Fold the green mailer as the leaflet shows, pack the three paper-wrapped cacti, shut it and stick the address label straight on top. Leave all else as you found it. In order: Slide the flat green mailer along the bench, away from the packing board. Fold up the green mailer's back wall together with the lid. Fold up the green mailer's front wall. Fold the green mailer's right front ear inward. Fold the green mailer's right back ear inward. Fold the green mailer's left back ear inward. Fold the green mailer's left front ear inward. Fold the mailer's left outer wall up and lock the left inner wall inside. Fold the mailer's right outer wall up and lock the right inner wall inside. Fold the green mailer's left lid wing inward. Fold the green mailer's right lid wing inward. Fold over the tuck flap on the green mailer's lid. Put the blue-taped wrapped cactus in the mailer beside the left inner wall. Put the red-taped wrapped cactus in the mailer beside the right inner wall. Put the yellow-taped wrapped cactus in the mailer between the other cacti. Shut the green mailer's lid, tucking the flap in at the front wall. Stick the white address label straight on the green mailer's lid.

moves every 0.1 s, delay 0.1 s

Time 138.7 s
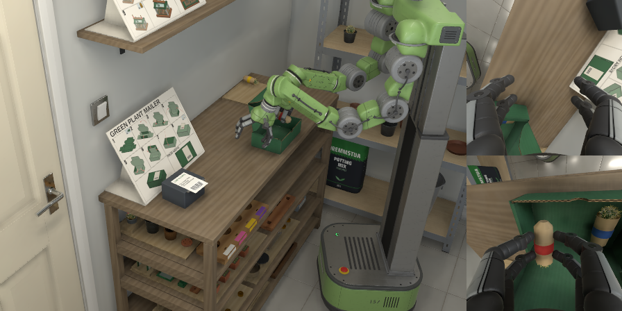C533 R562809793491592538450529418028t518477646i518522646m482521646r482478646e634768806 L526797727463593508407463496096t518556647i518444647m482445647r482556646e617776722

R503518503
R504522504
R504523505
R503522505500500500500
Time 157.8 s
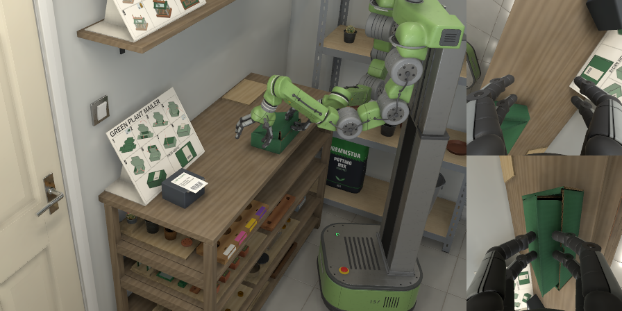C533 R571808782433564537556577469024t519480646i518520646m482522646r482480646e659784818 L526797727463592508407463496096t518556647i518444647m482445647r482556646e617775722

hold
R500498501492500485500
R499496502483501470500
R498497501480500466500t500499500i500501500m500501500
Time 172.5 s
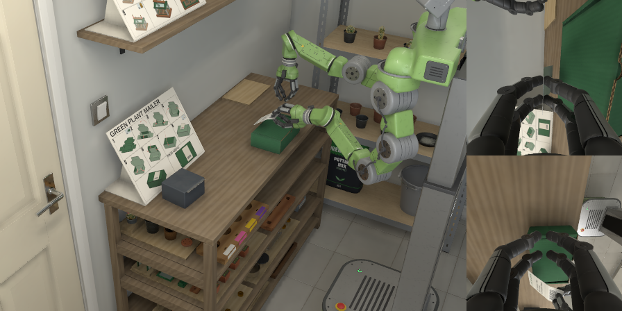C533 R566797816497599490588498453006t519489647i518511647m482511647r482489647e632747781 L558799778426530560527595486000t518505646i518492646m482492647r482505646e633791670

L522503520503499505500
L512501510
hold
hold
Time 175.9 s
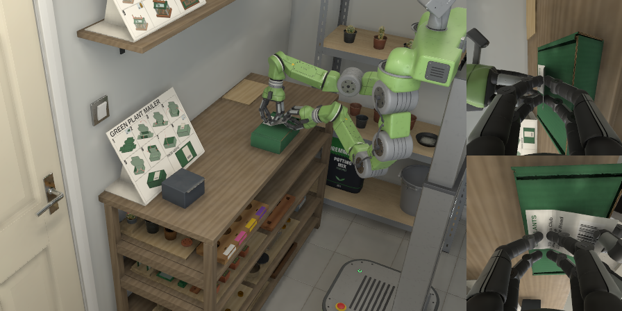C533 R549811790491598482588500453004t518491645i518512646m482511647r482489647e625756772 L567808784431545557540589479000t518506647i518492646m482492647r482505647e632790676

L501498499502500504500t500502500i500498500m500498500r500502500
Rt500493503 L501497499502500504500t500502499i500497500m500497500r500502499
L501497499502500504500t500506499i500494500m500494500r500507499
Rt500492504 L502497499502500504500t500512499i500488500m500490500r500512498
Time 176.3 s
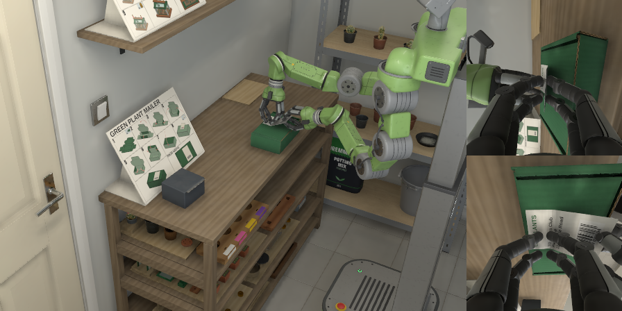C533 R549811790491598482588500453004t518491645i518511646m482511647r482489647e625756772 L567807784428539558535592481005t518510647i518490646m482490647r482510648e632791674

Ri500499501 L502497499503500504500t500518499i500484501m500485500r500518498
L503496498503500504500t500519498i500485501m500486500r500519497
Rt500491504 L503496498502500504500t500515498i500491500r500515497
L504499498502500504500i500497500
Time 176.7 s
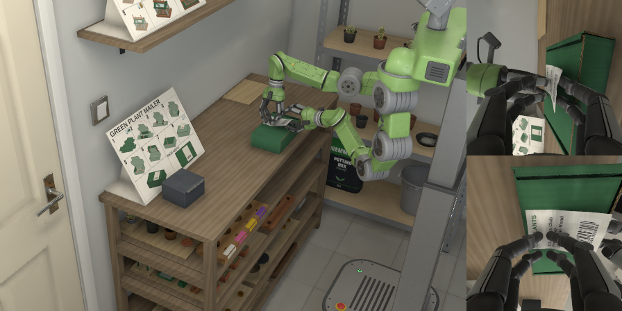C533 R549811790491598482588499453004t518491646i518511647m482511647r482489647e625756772 L567805784426532559529595485042t518532646i518474647m482475647r482528646e633791673

Rt500490504 L505500497502500503500t500504499i500503499m500501499r500505499
L505500497501500502500t500498501m500504500r500499501
Rt500489504 L505499497500500501500t500495501i500504500r500498501
L505499497i500502500m500503500r500497500
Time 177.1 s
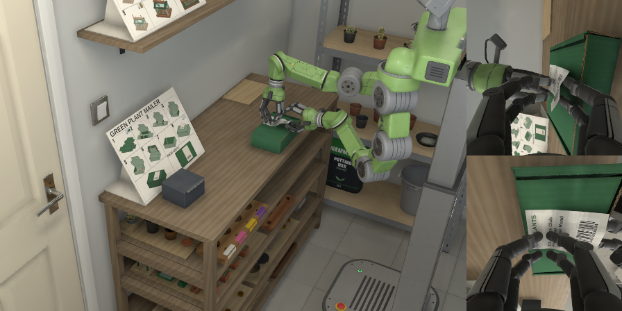C533 R549811790491598482588499453004t518491646i518511647m482511647r482489647e625756772 L567805784424527560524596487045t518536646i518475646m482476646r482530646e633792672

Rt500489505i500500501 Lt501497500r500496499
Rt501488505 L504499498t501498500i500501500
L504499498t501498500m500501500
L505499498i500502500r500495499
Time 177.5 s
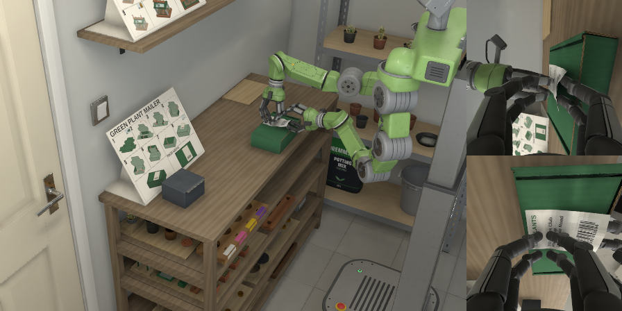C533 R549811790491598482588499453004t518491646i518511647m482511647r482489647e625756772 L568805784424527560524596487041t518533647i518476646m482478646r482530647e634792672

Rt500487505 L505499498t500498500m500502500
L505499497t500498500r500495499
Rt500486505 L504499497t500497500i500495501m500494501r500498499
L504499497i500494500m500493500r500498498
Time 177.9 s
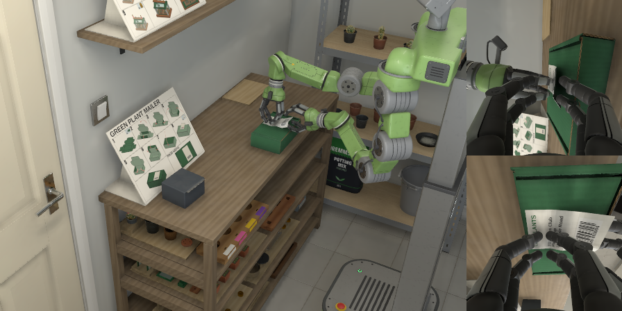C533 R549811790491598482588499453004t518491646i518511647m482511647r482489647e625756772 L569805783425527560524596487037t519531647i518478646m482479646r482529648e634792671

L505499497t500498500i500495500m500494500
L504500498
Ri500502501 L504500498
L506501496r500500501
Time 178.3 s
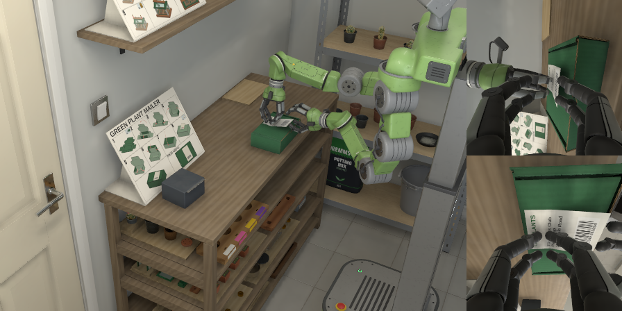C533 R549811789491598483588500453004t518490646i518510647m482511647r482489647e625756772 L571804782425527560524596487040t519528647i518472646m482473647r482527646e634792670

Rt501487504 L509501495
Ri500503500 L506500497
hold
hold
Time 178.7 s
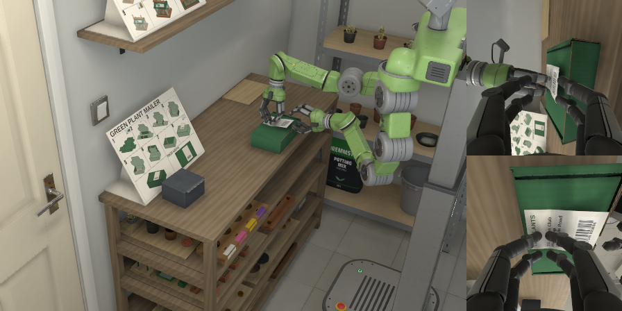C533 R549811789491598482588500453005t519489646i518510646m482511647r482489647e625756772 L574804780425527560525596487040t519528647i518472646m482472647r482528647e635793667

Rt500488505i500503501
hold
hold
L500501501
L499502502
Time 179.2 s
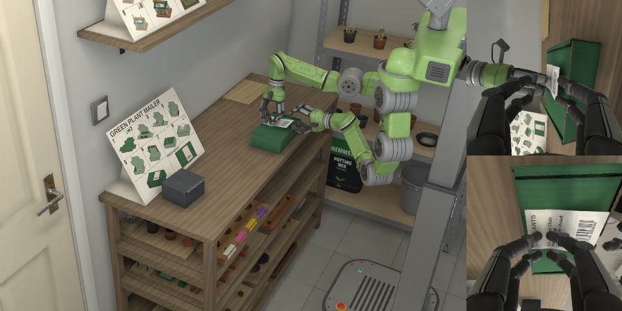C533 R549811789491598482588500453005t519490646i518511646m482511647r482489647e625756772 L574804780425527560525596487040t519528647i518472646m482472647r482528647e635793667

hold
hold
hold
R502503499t500484505i500506502m500504500r500497500 L493499489
R504495499499500498500t500483505i500507502 L486497476499500498500
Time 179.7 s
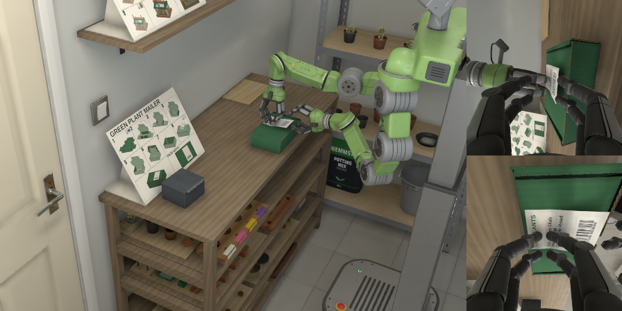C533 R549811789491598482588499453006t518489646i518512647m482511647r482489647e625756772 L574804780425527560525596487040t519528647i518472646m482472647r482528647e635793666

R512489497504500497500i500504500m500503500 L479494468
R522488495509500495500t500492501i500500499 L473492464499500498500
R523499496511499494500t500507498i500498499e510500486 L468493466e504498488
R517511499511499493500t500511497 L465494473499500499500
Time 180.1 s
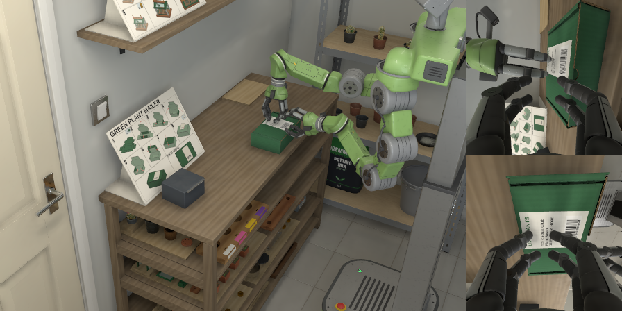C533 R554808789495599488588499453027t518474650i518516647m482514647r482486647e629757769 L565803768426531560528595485040t519528647i518472646m482472647r482528647e637792658

R508516501507500495500t500510497 L468497482499500498500
R502515502 L475498489
R501510501t500503499 L487500496499499499500
R503506500 L497500499
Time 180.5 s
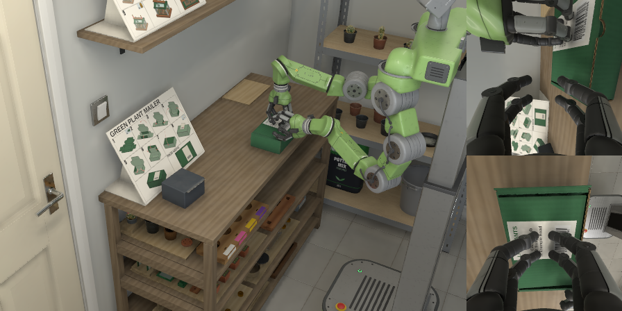C533 R557813789501600500588499453012t518486646i518514647m482514647r482488646e630757766 L551801759427533559530594485040t519528647i518472646m482472647r482527647e638791658

R504499499r500497501
R507492498t500499501r500496501
R515489492
R524492487r500499500
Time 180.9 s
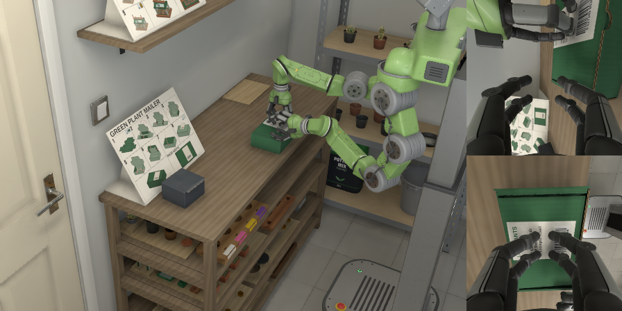C533 R558811789502600499588498453012t518486647i518514647m482514647r482486647e630757765 L550801759426534559531594484040t519528647i518472646m482472647r482527647e638791658

R521502489r500501500
R511509494r500501500
R503512498
R500511500
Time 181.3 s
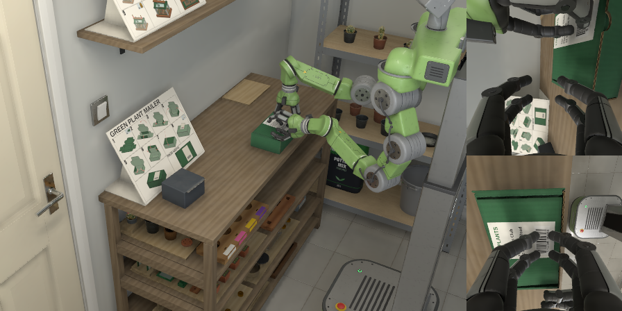C533 R566812785502600499588498453013t518486647i518514647m482514647r482485647e638761762 L551801759426534559530594484040t519528647i518472646m482472647r482527647e638791658

R501508500
Rt500497501 L500500500
Rr500497501
Rt500496501r500496501
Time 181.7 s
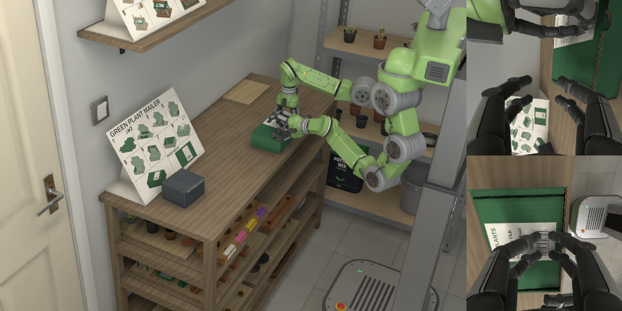C533 R566813785501600500588499453010t518488645i518514647m482514646r482488646e638762762 L551801759426534559530594484040t519528647i518472646m482472647r482527647e638791658

Rt500496502r500496502
Rt500495502r500496502
hold
Rr500495502
Rt500494503
Rr500494503 L501499500
hold
R502507499t500493503 L501500500
Rr500493503
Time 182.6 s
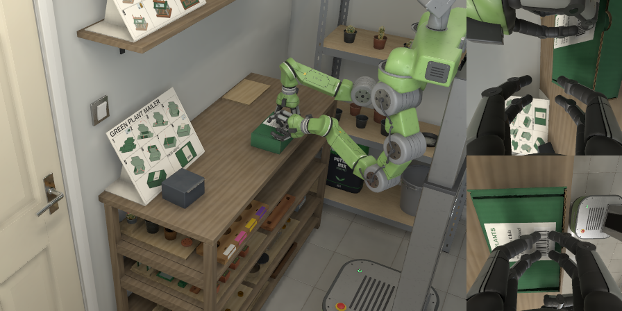C533 R566813785501600500588499453011t518487646i518514647m482514646r482487646e638762762 L551801759426534559530594484040t519528647i518472646m482472647r482527647e638791658

Rt500493503
R501500498t500486503i500505500m500506500r500487503 L499498499t500505500i500495500m500495500r500506500
R499488495t500479502i500511500m500511500r500479502 L498496496
R497474498t500474500i500516500m500516500r500473500 L497494494
R497462505t500488498i500514500m500514500r500486498 L497492493m500498500
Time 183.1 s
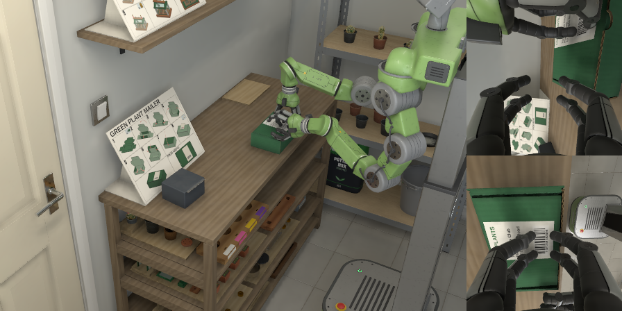C533 R565810784502600499588498453034t518471649i518521647m482521647r482473649e637758762 L550800758426534559531594484048t519532647i518468646m482469647r482532647e639791658

R499464518t500499498r500497498 L498491492
R501475533t500505499r500504499 L499491493
R502486543i500502500 L498492494
R502491547 L497493494
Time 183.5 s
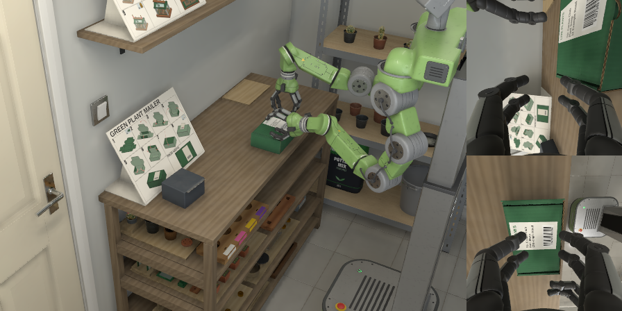C533 R564797792502600499588498453051t518465646i518532647m482532647r482465647e634751766 L549797755426534559531594484050t519533647i518467646m482468647r482533647e639790657

R501493542 L498495495
R501495531
R502496519
R502497507
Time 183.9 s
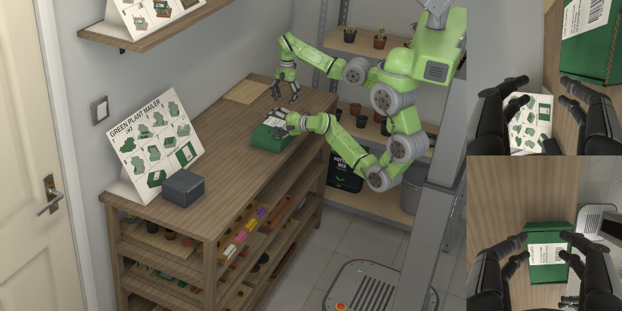C533 R564795810502600498588497453050t518466646i518533647m482533647r482466647e631746776 L548795754426534559531594484050t519533647i518467646m482467647r482533647e640790657

L501499499
hold
hold
hold
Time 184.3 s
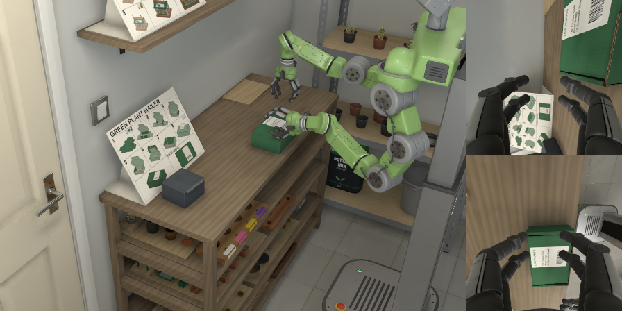C533 R565794812502600499588498453050t518466646i518533647m482533647r482466647e630746777 L548795754426534559530594484050t519533647i518467646m482467647r482533647e640790657

hold
hold
hold
hold
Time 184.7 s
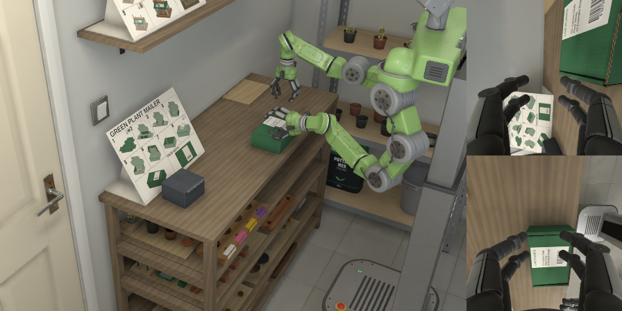C533 R565794812502600499588498453050t518466646i518533647m482533647r482466647e630746776 L548795754426534559530594484050t519533647i518467646m482467647r482533647e640790657

hold
hold
hold
hold
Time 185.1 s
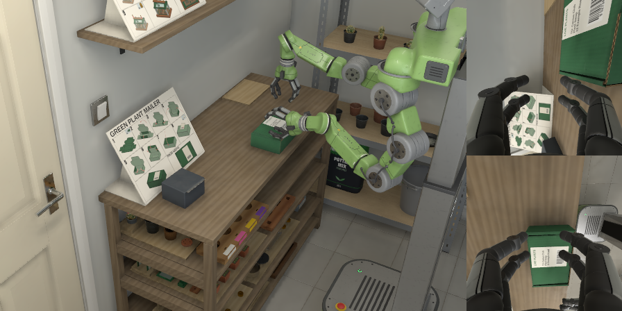C533 R565794812502600499588498453050t518466646i518533647m482533647r482466647e630746776 L548795754426534559530594484050t519533647i518467646m482467647r482533647e640790657

hold
hold
hold
hold
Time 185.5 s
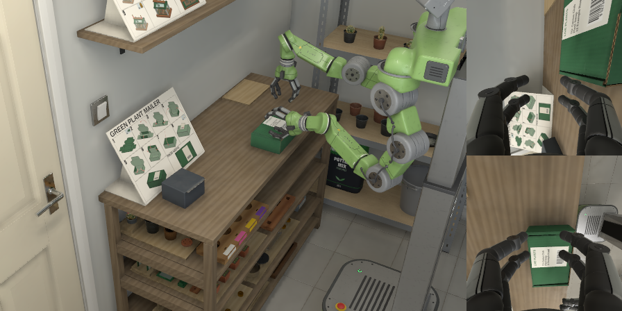C533 R565794812502600499588498453050t518466646i518533647m482533647r482466647e630746776 L548795754426534559530594484050t519533647i518467646m482467647r482533647e640790657

done
